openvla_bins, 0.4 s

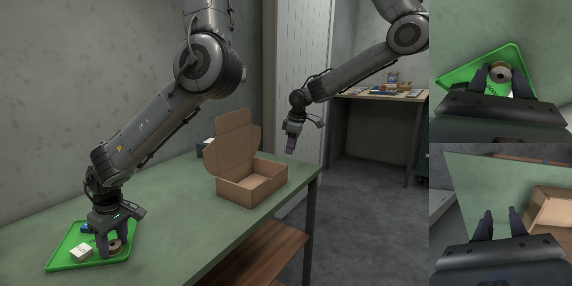R 302 23 1051, -7 90 44, -44 37 -82, 34. L -265 269 694, -6 92 39, -50 31 -81, 49. Base. Camera 483, -6 -94 -32

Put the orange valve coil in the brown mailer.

128 128 128 128 128 128 93 128 128 128 128 128 128 116 128 128 128
